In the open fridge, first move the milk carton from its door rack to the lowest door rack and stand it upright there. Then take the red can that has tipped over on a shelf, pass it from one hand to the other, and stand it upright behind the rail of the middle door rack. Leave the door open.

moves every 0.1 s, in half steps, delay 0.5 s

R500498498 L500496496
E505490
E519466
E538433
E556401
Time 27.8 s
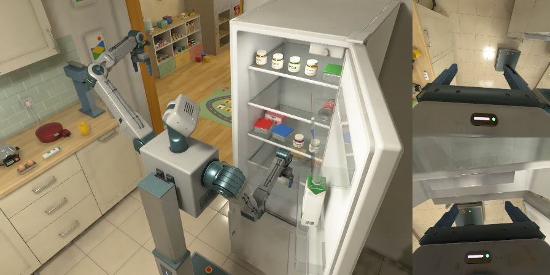C537 R587833572500600500579500439110e536809505 L393688672500600500579500439110e355649591

E567380
E570376
E562389
E546417
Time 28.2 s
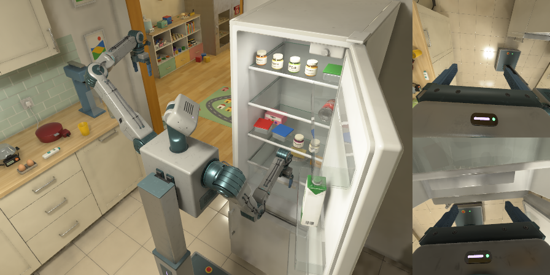C537 R587833572500600500579499439110e536809505 L393688672500600500579500439110e355649591

hold
hold
hold
hold
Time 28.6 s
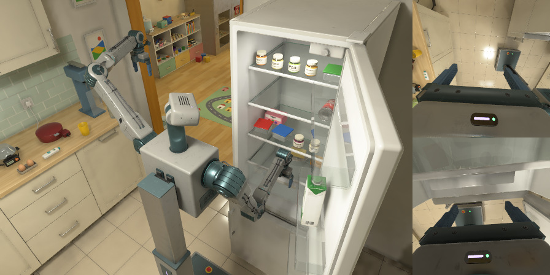C537 R587833572500600500579500439110e536809505 L393688672500600500579500439110e355649591

hold
hold
hold
R502486505514502497500
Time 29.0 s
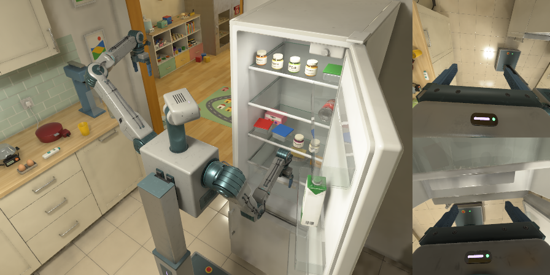C537 R587833572500600500579500439110e536809505 L393688672500600500579500439110e355649591

R505472515529506491500
R507454522545508487500
R506440525557510484500
R503426527566510481500
R501416528573512482500
R499408527574510482500
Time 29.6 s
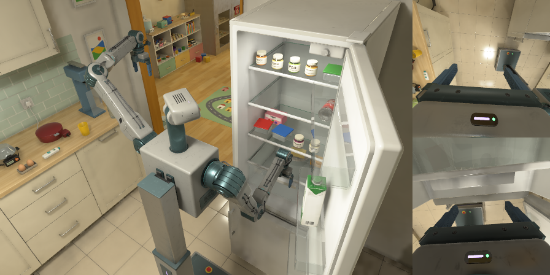C537 R587832573501600503579501438110e536809504 L393688672500600500579500439110e355649591

R496402524576510483500 L501498496
R493398519578508484500
R491394514579508486500
R487390506579506486500
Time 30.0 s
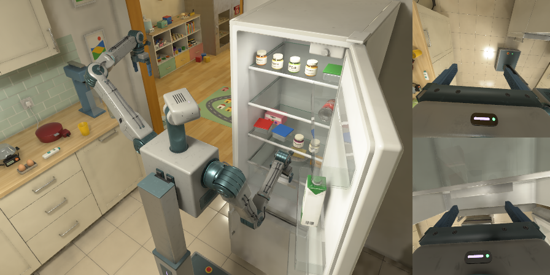C537 R588822578512593534576514436110e534813496 L393688672500600500579500439110e355649591

R486388497579506488500
R486386491580506491500
R487386483581508493500
R490386475582510498500
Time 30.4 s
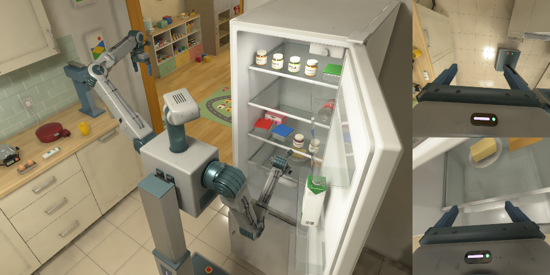C537 R587806582523569569575533442110e532816483 L393688672500600500579500439110e355649591

R493386466583510500500
R499388457583512506500
R504390448583514511500
R509396439582516515500
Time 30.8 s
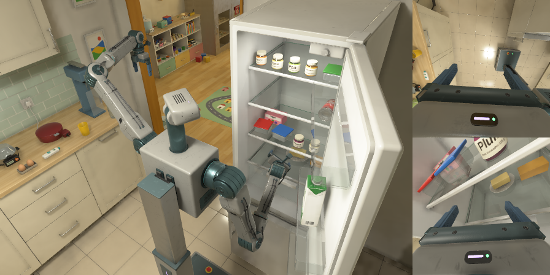C537 R585788582528531591576551459110e529818469 L393688672500600500579500439110e355649591

R514400431582518519500
R522406423581520523500
R528410417580520525500
R532416412580522527500
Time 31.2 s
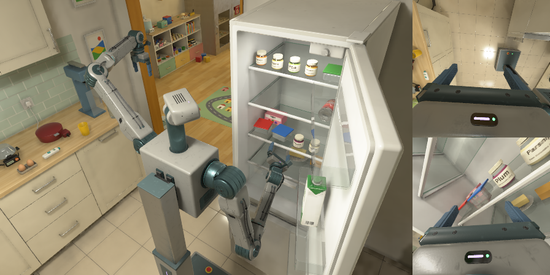C537 R584767576535483592572568485110e523819457 L393688672500600500579500439110e355649591

R534420406579522529500
R533426401579522529500
R534434400579522529500
R533440397579522529500
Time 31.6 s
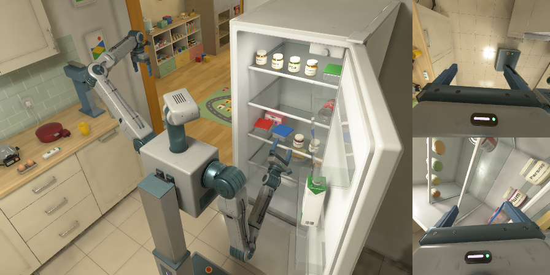C537 R586752565547449572563577512110e516820457 L393688672500600500579500439110e355649591

R531446396581520529500
R527450395581520529500
R525456396581518529500
R521462399583516528500
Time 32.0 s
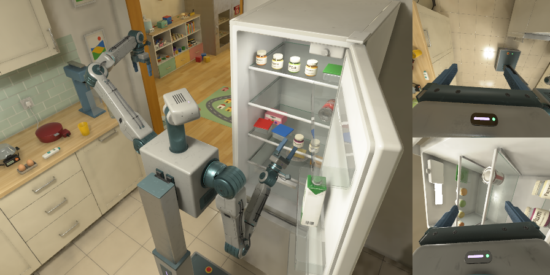C537 R591740551562434543555575537110e512820462 L393688672500600500579500439110e355649591

R516466404583516528500
R511472410582514525500
R505476417577510523500
R501482428571508521500
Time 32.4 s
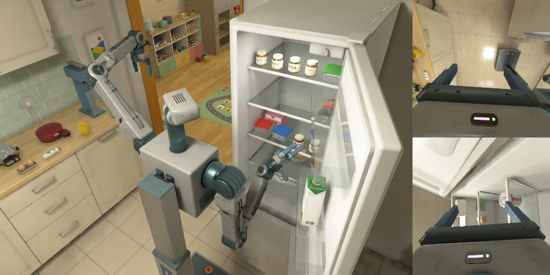C537 R596731535575434505549561562110e509821473 L393688672500600500579500439110e355649591

R497486437565506519500
R494490447558504517500
R492492457550502514500
R496494471533500510500
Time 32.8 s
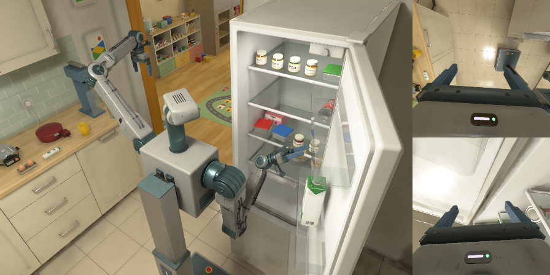C537 R598726518584455469547530583110e512818491 L393688672500600500579500439110e355649591

R497496484
hold
hold
hold
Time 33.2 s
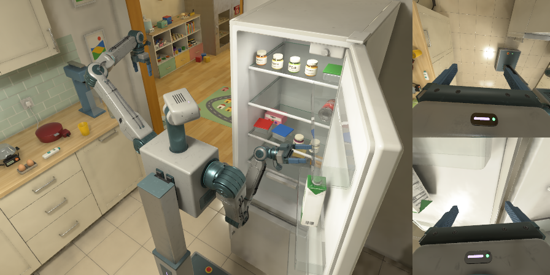C537 R598724509586475456547508588110e515815500 L393688672500600500579500439110e355649591

hold
R501498496
R503496492
hold
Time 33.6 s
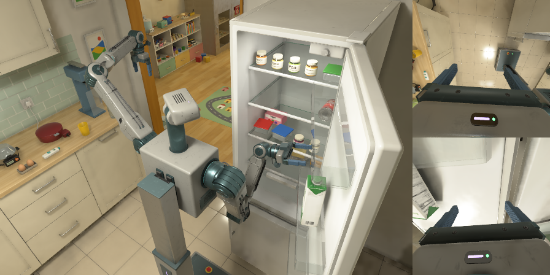C537 R597724507587483454547500588110e517813505 L393688672500600500579500439110e355649591

R501496492
hold
hold
hold
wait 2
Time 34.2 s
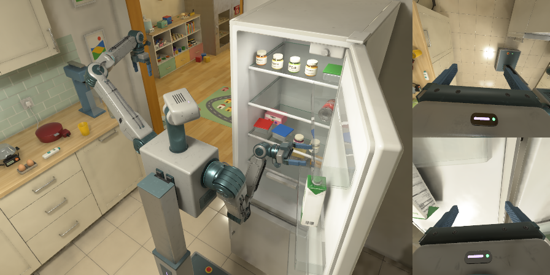C537 R597723507587482454547500588110e518813505 L393688672500600500579500439110e355649591

R501498496 L501500496
Re505502510 L502502494e502506501
L500506494e502510501
L499508496e502514501
Re510506520 L499512496e504516501
L501516496e503518503
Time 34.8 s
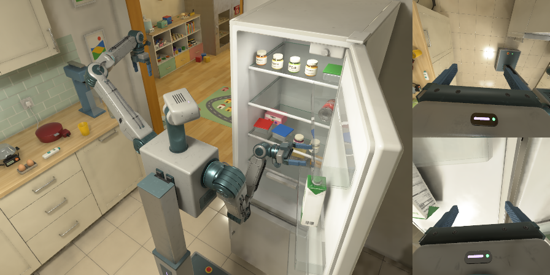C537 R597723506587482454547500588110e519813505 L393688672500600500579500439110e355649591

Re513510524 L501518496e503522503
Re516510527 L501520496e503524503
Re519510530 L499524496e504528501
Re521510531 L499528496e504530501
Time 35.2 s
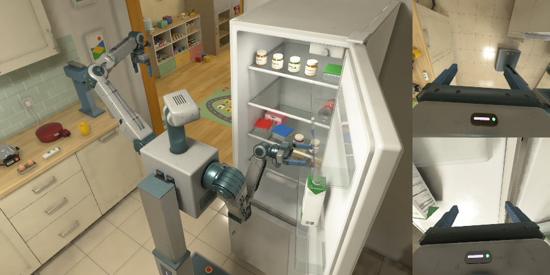C537 R597723506587483454547500588110e520813506 L393689672500600500579500439110e355650591

R501496496e522510533 L499530496e501532503
Re523512536 L501532496e502534501
Re526512539 L501534496e503538503
R499498496e528512540 L501538496e504540501
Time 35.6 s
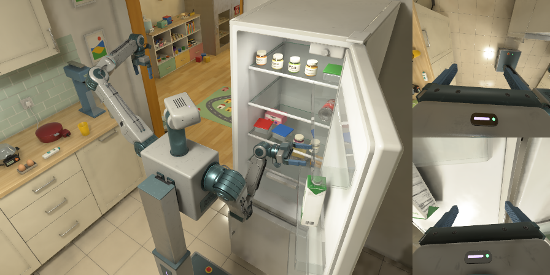C537 R597723507587483454547500588110e522815510 L393693672500600500579500439110e355654591

Re529512542 L499540496e503544503
Re529510542 L499542496e501546503
Re531510543 L499544496e501548503
Re533508544 L499546496e503548503
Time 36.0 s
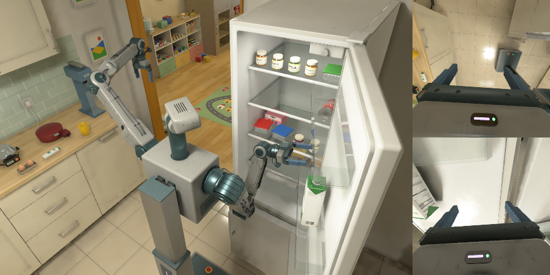C537 R597723507587483453547500588110e526817515 L393699672500600500579500439110e355659591

Re535508545 L501548496e503552503
Re535506545 L501550496e503552503
R501496496e536506543 L501552496e503554503
Re534504542 L501554496e501554503
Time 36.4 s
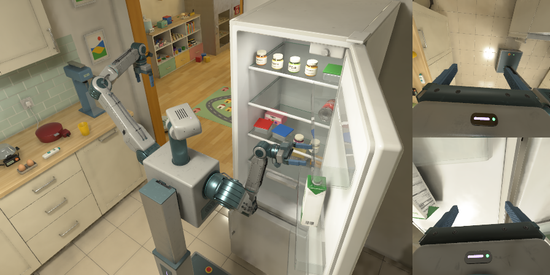C537 R597723507587483454547500588110e530820521 L393706672500600500579500439110e355666591

Re533502539 L499554496e499556502
Re531502537 L499556496e499556502
R499498496e529502536 L499556496e499556504
Re528502534 L499558496e499556504
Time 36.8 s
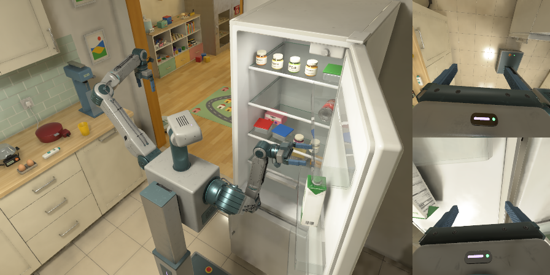C537 R597723507587483454547500588110e538821530 L393716672500600500579500439110e355677591

Re527500531 L501554496e501554503
Re527500531 L501552496e501554503
Re526500528 L501552496e503554503
Re526498528 L499550496e503554503
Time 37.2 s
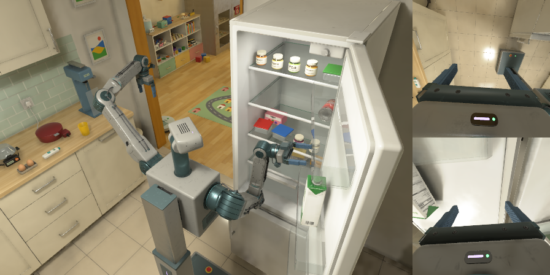C537 R597723507587483454547500588110e543822536 L393726672500600500579500439110e354687591

Re525498526 L499552496e503554503
Re523498523 L499550496e504554501
Re522498523 L499550496e504554501
Re522498521 L501550496e504554501
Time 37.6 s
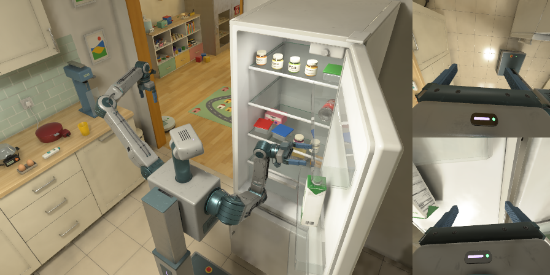C537 R597723507587483454547500588110e547821540 L393734672500600500579500439110e354693591

Re520498520 L501550496e504554501
Re519498518 L501552496e503554503
Re517498517 L499550496e503554503
Re518498515 L499552496e503554503
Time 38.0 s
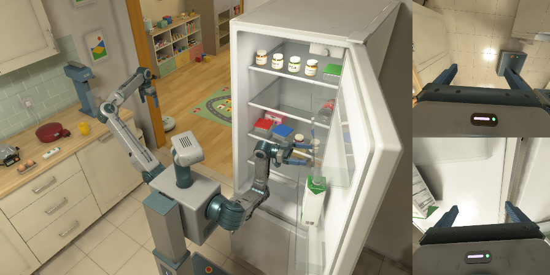C537 R597723507587483454547500588110e551821545 L393743672500600500579500439110e354703591

Re516498514 L499552496e503556503
R500498494e515498512 L501554496e503556503
Re513498511 L501552496e503554503
Re512500509 L501548496e503552503
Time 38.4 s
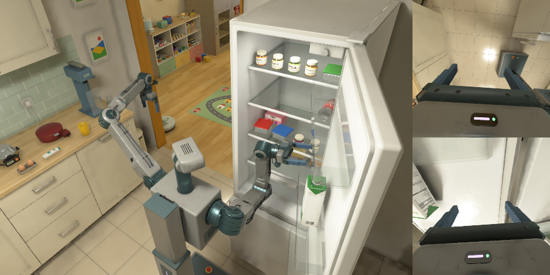C537 R597723507587483454547500588110e556820549 L393753672500600500579500439110e354714591

Re510500508 L499546496e503550503
R499500496500502500500e508502507 L499546497e504550501
Re508502507 L499544497e506550502
Re509502505 L501544498e508550501
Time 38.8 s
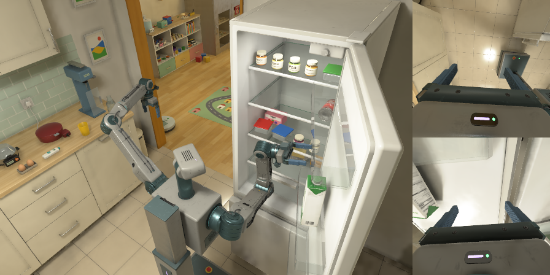C537 R597723507587483454547500588110e559819551 L393762672500600500579500439110e354723591

Re509500505 L501540496e510548502
Re508500503 L501538496e508544501
Re506502502 L501534496e506540502
Re504502501 L499532496e504536501
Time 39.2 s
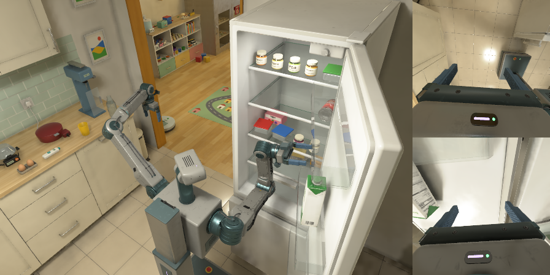C537 R597723506587483453548500588110e561819552 L393771672500600500579500439110e354731591

Re504504501 L499530496e503534503
Re502504501 L499528496e501530503
Re502504501 L501526496e503528503
Re502504501 L501522496e503524503
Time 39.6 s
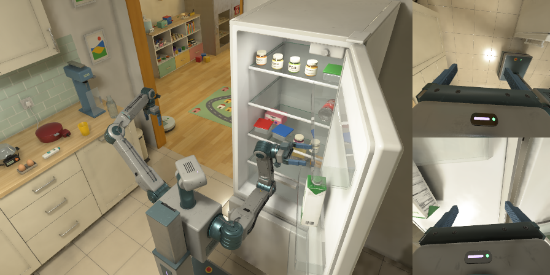C537 R597723506586483453548500588110e562818553 L393777672500600500579500439110e355737591

R501500496 L501520498e503522503
L501516498e503518503
L501512498e503516503
R499500496 L499510496e503512503
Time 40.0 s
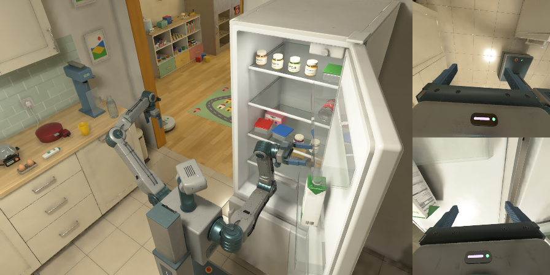C537 R597723507586483453548500588110e563818553 L393782672500600500579500439110e355743591

L499506496
hold
hold
hold
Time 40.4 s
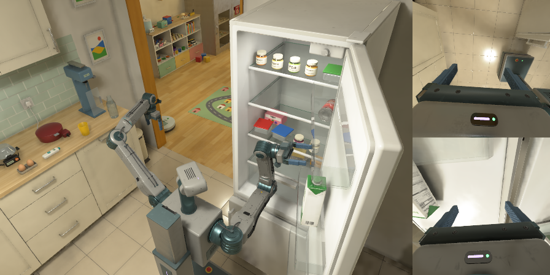C537 R597723507586483453548500588110e563818553 L393786672500600500579500439110e355747591

hold
L501500496
Re500502500 L501504496e504508501
R501498496e500502500 L501510498e504514501
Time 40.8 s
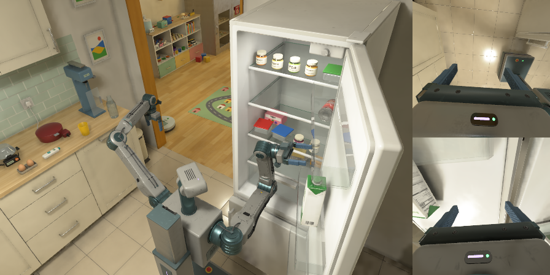C537 R597723506586483453548500588110e563818553 L393787672500600500579500439110e355749591

Re501500498 L501518498e506522502
Re501500498 L501524498e504526501
Re501502498 L499530496e504532501
Re501502498 L499534496e504538501
R499498496e499502496 L499540496e504542501
Re499502496 L501544498e504546501
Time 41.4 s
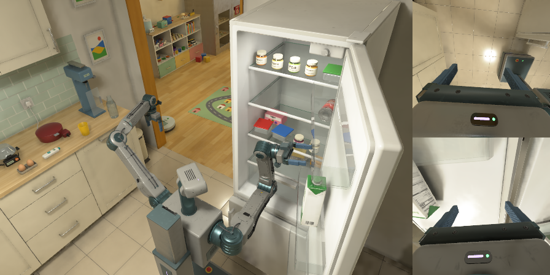C537 R597723506586483453548500588110e563819553 L393789672500600500579500439110e355750591

Re499502496 L501548498e503550503
Re498504493 L501550498e501552503
Re498504493 L499552496e501554503
Re496504492 L499554496e501554503
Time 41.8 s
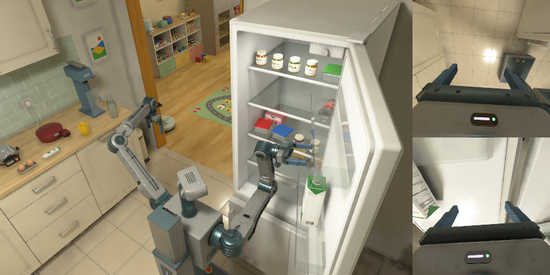C537 R597723506586483453548500588110e564818552 L393795672500600500579500439110e355757591

Re497504490 L499554496e501556503
Re495504490 L501552498e503554503
Re495506490 L501550498e503554503
Re495506490 L501548498e504552501
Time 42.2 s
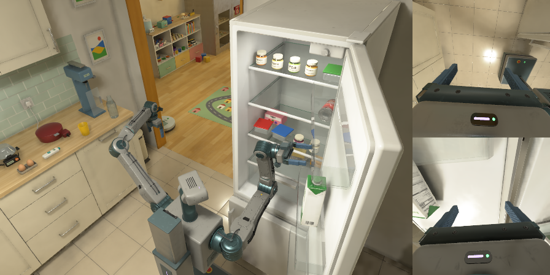C537 R597723507586483453548500588110e564819551 L393803672500600500579500439110e355765591

Re494506487 L501544496e506550502
Re493506489 L501540496e506546502
R499500496e495506490 L499534496e504538501
Re496506492 L499528497e504532501
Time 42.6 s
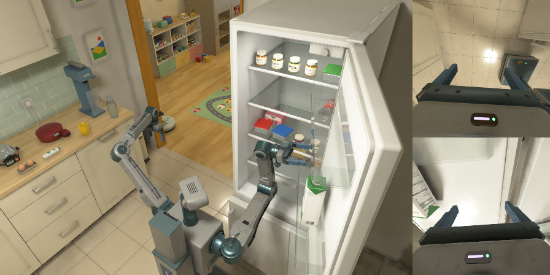C537 R597723507586483453548500588110e563819550 L393811672500600500579500439110e354772591

L499522497e501526503
L501516498e503518503
R501500496 Le503510503
hold
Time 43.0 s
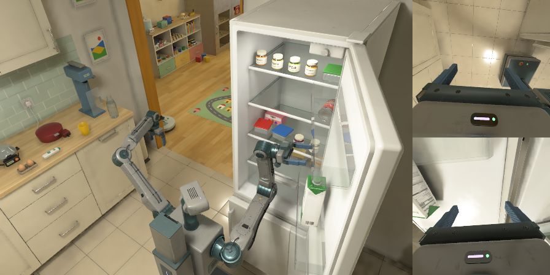C537 R597723507586483453548500588110e562819548 L393820672500600500579500439110e355781591

L501500496
hold
hold
hold
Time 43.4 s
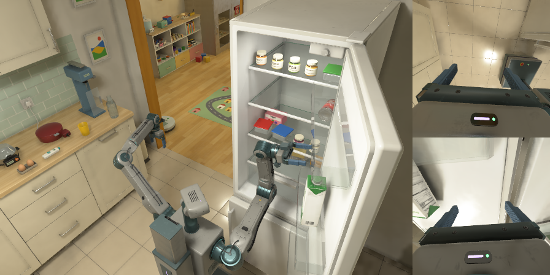C537 R597723507586483453548500588110e562820547 L393824672500600500579500439110e355786591

hold
R482502474503496503500
R458502451502494505500
R433500421504490506500
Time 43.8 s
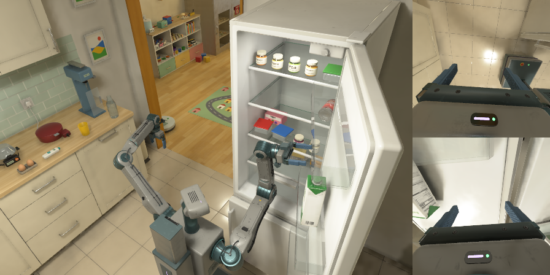C537 R597723506586483453548500588110e562820546 L393825672500600500579500439110e355786591

R420498399504488506500
R415496382505484504500
R415498371501482503500
R424500368501484498500
R436502371499486496500
